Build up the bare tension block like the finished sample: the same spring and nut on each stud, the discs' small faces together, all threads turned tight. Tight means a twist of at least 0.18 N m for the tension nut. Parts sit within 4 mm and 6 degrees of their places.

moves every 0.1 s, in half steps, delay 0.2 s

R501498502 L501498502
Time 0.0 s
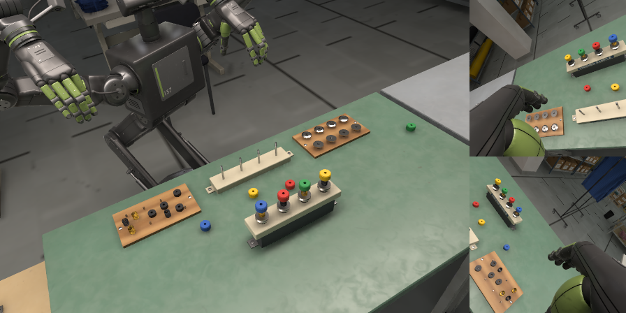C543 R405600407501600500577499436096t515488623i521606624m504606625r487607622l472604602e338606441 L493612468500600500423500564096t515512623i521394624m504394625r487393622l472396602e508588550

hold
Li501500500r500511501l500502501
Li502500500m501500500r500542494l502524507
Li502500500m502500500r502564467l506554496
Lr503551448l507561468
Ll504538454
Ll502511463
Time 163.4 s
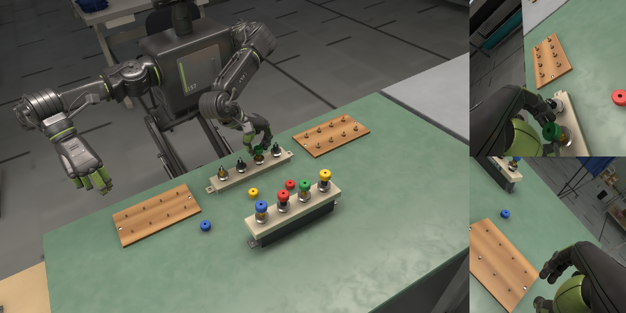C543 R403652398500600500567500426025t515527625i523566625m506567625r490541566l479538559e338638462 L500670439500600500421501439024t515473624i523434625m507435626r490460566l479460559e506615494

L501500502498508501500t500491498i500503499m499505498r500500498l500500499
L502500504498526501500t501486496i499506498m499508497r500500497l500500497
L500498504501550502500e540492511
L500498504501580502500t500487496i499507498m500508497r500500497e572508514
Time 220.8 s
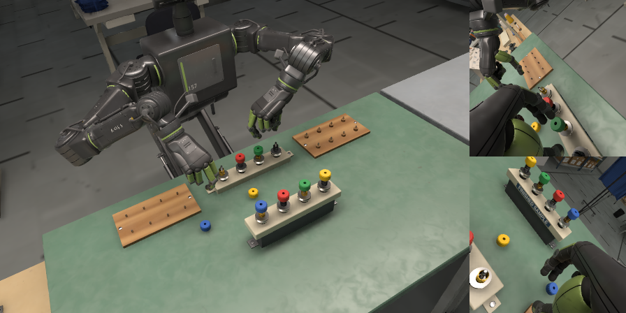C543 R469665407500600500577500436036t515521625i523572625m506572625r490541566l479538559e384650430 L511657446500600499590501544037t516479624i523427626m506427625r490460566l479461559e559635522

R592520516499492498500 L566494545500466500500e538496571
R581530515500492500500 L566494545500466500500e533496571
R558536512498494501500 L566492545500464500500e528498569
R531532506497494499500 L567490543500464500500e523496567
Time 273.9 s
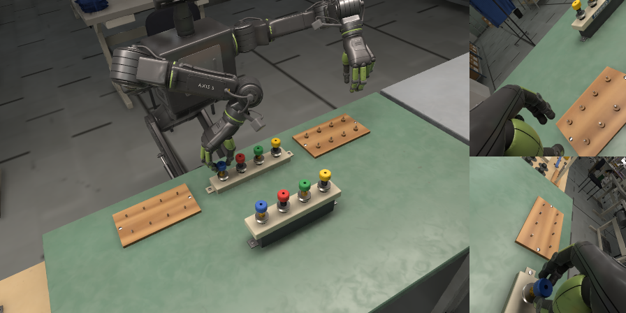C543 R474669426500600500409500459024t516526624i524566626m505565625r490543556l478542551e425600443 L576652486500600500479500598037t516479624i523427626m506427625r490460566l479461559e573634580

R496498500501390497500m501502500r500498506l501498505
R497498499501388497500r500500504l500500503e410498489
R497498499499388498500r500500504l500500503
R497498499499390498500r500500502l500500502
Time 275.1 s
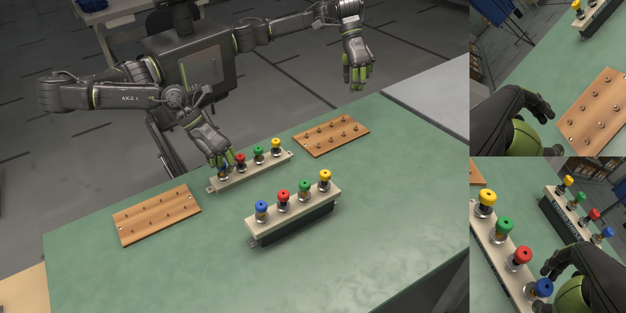C543 R474669425500600500590500455034t515522624i524572626m506571625r490541566l479540559e376615437 L576652486500600500479500598037t516479624i523427626m506427625r490460566l479461559e573634580

R499500498499414498500e517578473
R497502499500406500500e538568472
R499500503500400500500
R502498504501396497500
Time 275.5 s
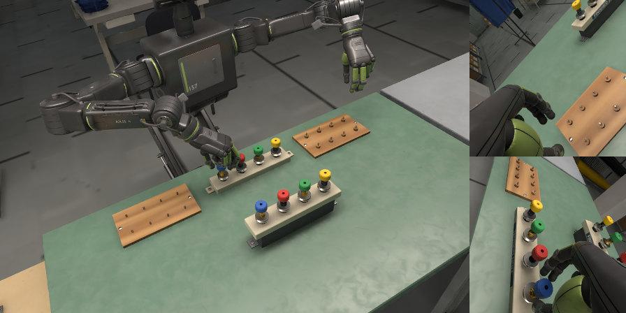C543 R474669425500600500599500516034t515522624i524572626m506571625r490540566l479539560e380630432 L576653486500600500479500598037t516479624i523427626m506427625r490460566l479461559e573634580

R502498504501400497500
R499498503499412498500t500504500i500494499m500495500e579504487
R498498501500434500500
R498496501500456500500i500494500m500495500
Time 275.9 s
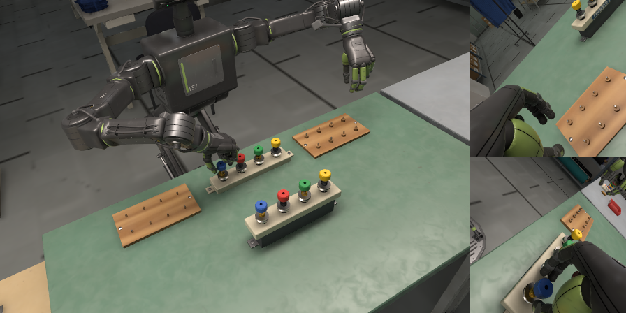C543 R475669425500600501562499578034t515522624i524572626m506571625r490540566l479539560e395634428 L576652486500600500479500598037t516479624i523427626m506427625r490460566l479461559e573634580

R498498501498480501500t500503500i500496500m500495500
R498498501498494501500t500503500i500496500m500495500
Rt500503500i500495500m500495500
Rt500499500i499500500m500499500
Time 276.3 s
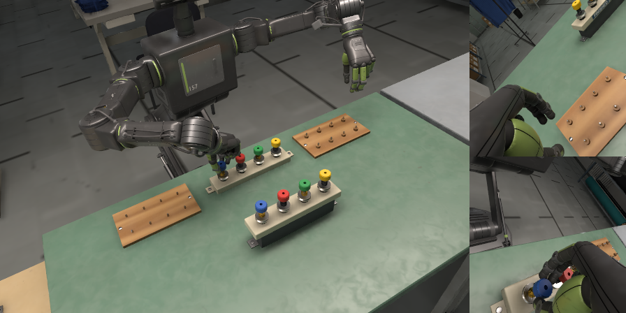C543 R475669425500600500539500592023t515526624i524565625m506564625r490540566l479539560e401634428 L576652486500600500479500598037t516479624i523427626m506427625r490460566l479461559e573634580

R496498502500510500500t500507499i499497499m500497499r500500499l500500499
R496500500500528500500t501515496i499494498m500494497r500500497l501500497
R497500499500554500500t502521494i499491497m499492496e448494505
R497498499498584501500t503519494m499491496r500500497l501501497
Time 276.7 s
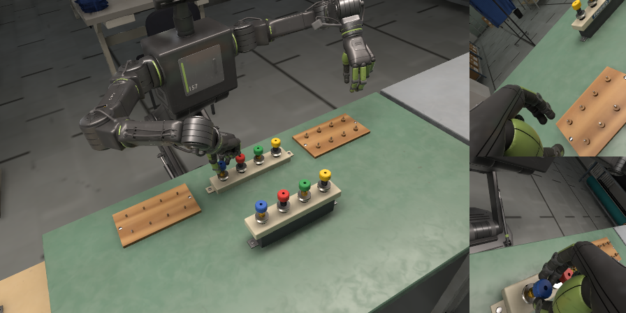C543 R475669425500600500543500590021t515527624i524563625m506563625r490540566l478539559e399634428 L576652486500600500479500598037t516479624i523427626m506427625r490460566l479461559e573634580

R496498500498602501500t503519494i498490497m499490496r500500497l501501497
R496498500500606500500i498489497r500500497
R496498502499604498500r500500497l500500498e434466524
R496498502499596498500r500500497l500500498
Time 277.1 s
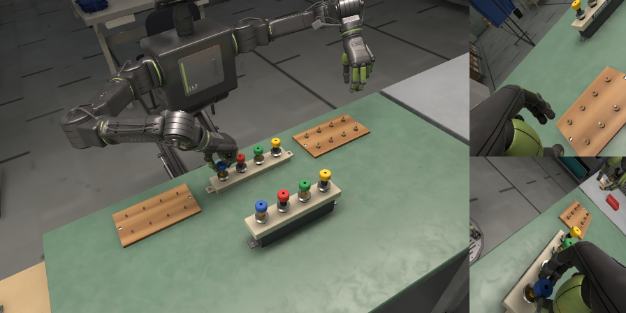C543 R475669425499600500592501538019t515529624i524563625m506562625r490540561l479540555e382632431 L576652486500600500479500598037t516479624i523427626m506427625r490460566l479461559e573634580

R496498502500590500500
R496498502499588503500r500501498l500501498
R496498502498586501500
R496498502498586501500e523460503
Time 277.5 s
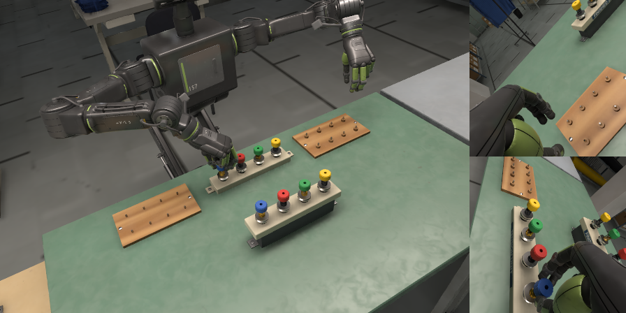C543 R475669425500600501598500479018t514529624i524563625m506562625r491540559l479540553e375624434 L576652486500600500479500598037t516479624i523427626m506427625r490460566l479461559e573634580

R497498503499590503500r499501499l500501499e546448500
R497498503499596503500
R497498503499602503500e583450496
R497498503499608503500r500501499
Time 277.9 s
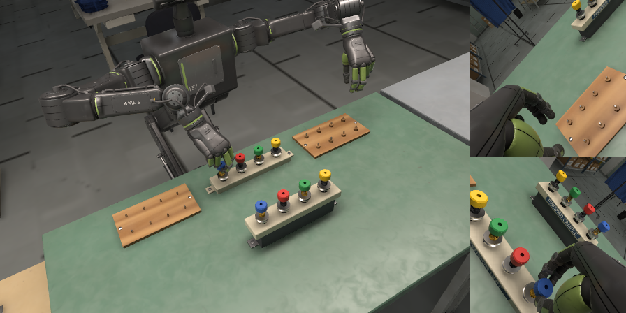C543 R474669425501600501557500418018t514529624i524563626m505562625r490541557l478541551e383616434 L576652486500600500479500598037t516479624i523427626m506427625r490460566l479461559e573634580

R497498503500612504500e613460503
R497498503500614504500
R497498503500614504500e610470517
R497498503500612504500e603460531
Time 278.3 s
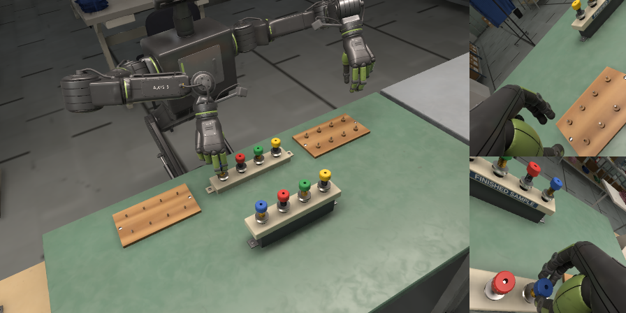C543 R474669425501600501491501400018t515529624i524563626m505562625r490542556l478541551e405608435 L576652486500600500479500598037t516479624i523427626m506427625r490460566l479461559e573634580

R497498503500606504500e592458540
R497498503499600503500t502517495i498490497m500492497r500501499e576476534
R499498503498580501500t501508498i499495499m500496499
R499498503500556500500t500499500i500501500m500501500r500499500e534502509
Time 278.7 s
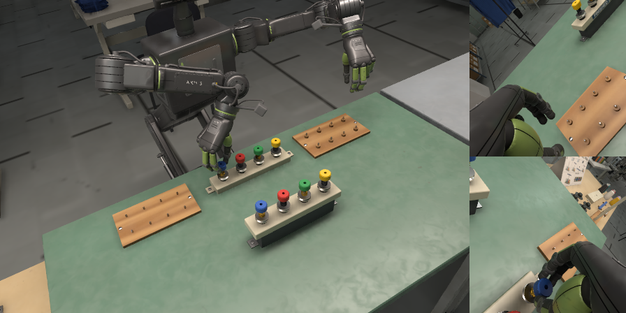C543 R474669425500600500422500438018t515529624i524563626m506562625r490542556l478541551e423600442 L576653486500600500479500598037t516479624i523427626m506427625r490460566l479461559e573634580

R496498502500516500500t500497500i500502500m500502500r500499500e517486514
R496498502500476500500t500496500i500504500m500504500
R496498502502436499500t500494500i500508500m500508500r500500503l500499502e471480504
R496498500502408499500t500496500r500499504l500498505
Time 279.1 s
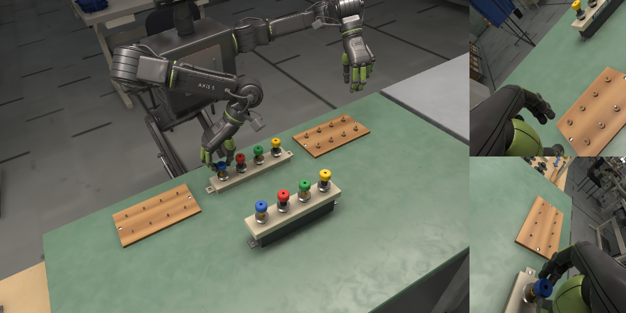C543 R474669426500600500407500463023t515526624i524565626m506564625r490542556l478541551e427599444 L576652486500600500479500598037t516479624i523427626m506427625r490460566l479461559e573634580

R495498498502392499500i500504500r500499507l500499504
R497498499501388497500m501501500
R497498499499390498500i500499500r500500504l501499503
R498498501499390498500
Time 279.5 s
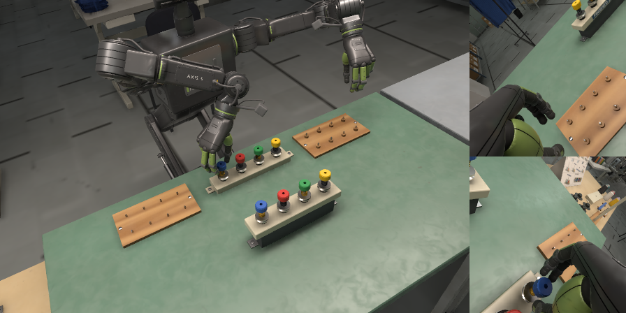C543 R474669425500600501452500412034t515522624i524572626m506571625r490541562l478540555e412596442 L576652487500600500479500598037t516479624i523427626m506427625r490460566l479461559e573634580

R498498501502388499500r500500502l501499503
R497498499502388499500e390544489
R497498499501396497500r500500501
R497498499499406498500l500500501
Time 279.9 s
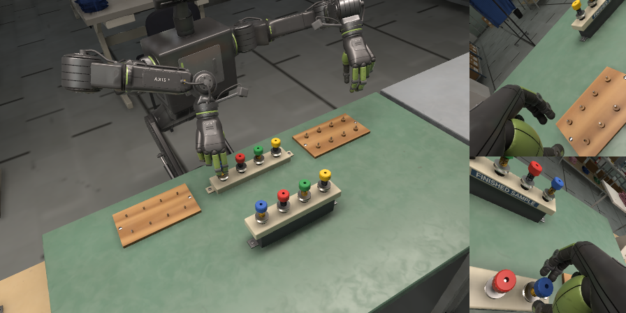C543 R474669425499600501542501409034t515522624i524571626m507571625r490541565l479539559e389603439 L576652486500600500479500598037t516479624i523427626m506427625r490460566l479461559e573634580

R497498499499412498500
R497498499501416497500e462536499
R500498500502418499500e477540493
R500498500500420500500e493566479
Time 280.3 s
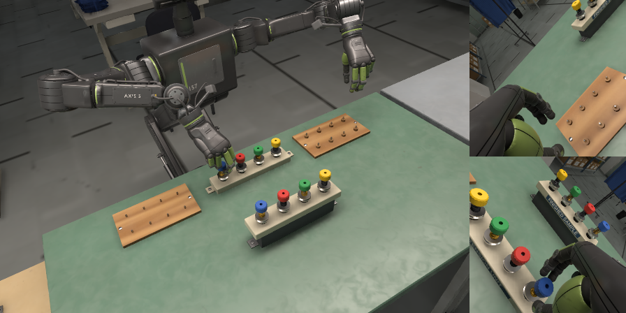C543 R474669425500600500589500455034t515522624i524571626m507571625r490541566l479539559e376613438 L576652486500600500479500598037t516479624i523427626m506427625r490460566l479461559e573634580

R500500500500416500500e508578473
R497500499499414498500e525578472
R498500501499406498500e544568472
R498500501500396500500
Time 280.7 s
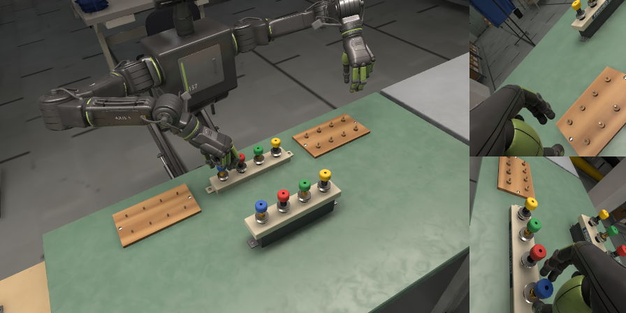C543 R475669425499600500600501507034t515522624i524571626m507571625r490541566l479539559e378628433 L576652486500600500479500598037t516479624i523427626m506427625r490460566l479461559e573634580

R501498502502394499500
R502496504501400497500t500503501i500495500m500496500e585508485
R502498504499422498500t500504501i500493500m500495500
R499498503498444501500t500504500i500493500m500495500
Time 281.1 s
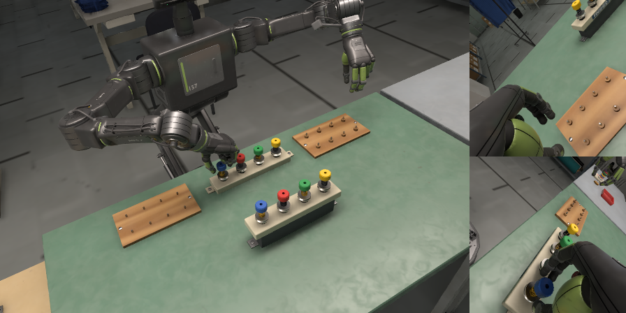C543 R475669425500600501569500573034t515522624i524571626m507571625r490541566l479539559e394634428 L576653486500600500479500598037t516479624i523427626m506427625r490460566l479461559e573634580

R496498502500470500500t500506500i500493500m500495500
R496498500500490500500t500506500i500493500m500495500
Rt500501500i500497500m500495500
Rt500503499i499496499m500499499
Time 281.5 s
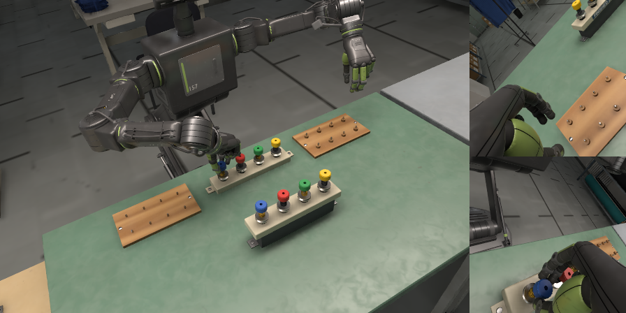C543 R475669425500600501539499592022t515526625i524563626m507564625r490541566l479539559e401635428 L576652486500600500479500598037t516479624i523427626m506427625r490460566l479461559e573634580

R498500501t501511497i498492497m499496498r500500499l500501499
R497500499500516500500t502519494i498489496m499493496r500500497l501500497
R497498499500540500500t502522493i498488496m499491496e464492503
R497498499498570501500i498488496r500500497l501500497
